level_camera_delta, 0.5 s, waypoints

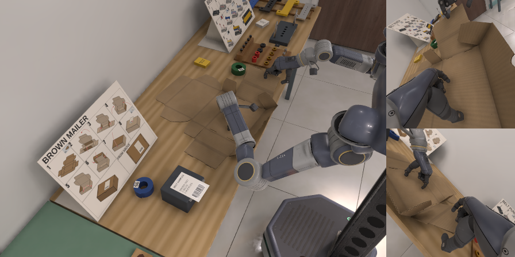R 345 956 1159, -27 96 10, -95 -28 15, 41, tips 16 9 116, 15 88 121, 6 43 74, -10 40 66, -22 39 59. L 144 1047 1008, -1 100 1, -19 1 -98, 57, tips 16 4 124, 15 -92 124, 6 -43 75, -10 -40 66, -22 -39 60. Base. Camera 1063, -1 74 67, 100 2 0

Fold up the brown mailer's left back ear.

R415463450500450478530t499479507i500518503m500500500r500500500l500500500 L454451481505504503464t500470487i502522487m500500498r500500498l501500499
